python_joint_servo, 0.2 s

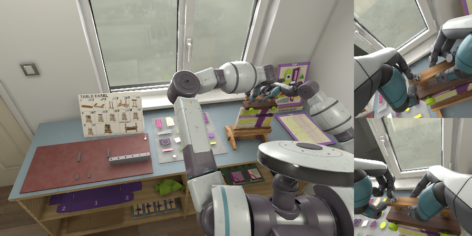R joints 95 49 -42 99 83 -61 48, 824 -147 370, -2 71 -71, 99 10 7, 8, tips 22 38 152, 25 77 154, 9 56 79. L joints 149 18 -105 92 79 -80 87, 802 -69 376, 0 0 -100, -98 -22 0, 7, tips 24 -38 133, 26 -78 134, 9 -54 93. Torso joints 382. Base. Camera -215 347 1112, 75 0 -67, 2 -100 2
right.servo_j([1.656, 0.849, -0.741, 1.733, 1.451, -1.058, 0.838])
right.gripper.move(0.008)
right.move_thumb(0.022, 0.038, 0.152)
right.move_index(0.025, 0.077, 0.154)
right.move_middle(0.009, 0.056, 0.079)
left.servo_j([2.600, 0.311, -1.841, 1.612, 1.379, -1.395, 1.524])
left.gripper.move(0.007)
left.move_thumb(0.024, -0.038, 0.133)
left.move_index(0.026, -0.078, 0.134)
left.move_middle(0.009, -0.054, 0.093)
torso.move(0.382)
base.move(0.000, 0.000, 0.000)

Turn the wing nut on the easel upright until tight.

right.servo_j([1.655, 0.851, -0.739, 1.734, 1.454, -1.057, 0.835])
right.gripper.move(0.000)
right.move_thumb(0.025, 0.070, 0.140)
right.move_index(0.029, 0.047, 0.141)
left.servo_j([2.603, 0.276, -1.845, 1.583, 1.390, -1.450, 1.605])
left.gripper.move(0.013)
left.move_thumb(0.024, -0.036, 0.133)
left.move_index(0.025, -0.083, 0.134)
left.move_middle(0.009, -0.055, 0.093)
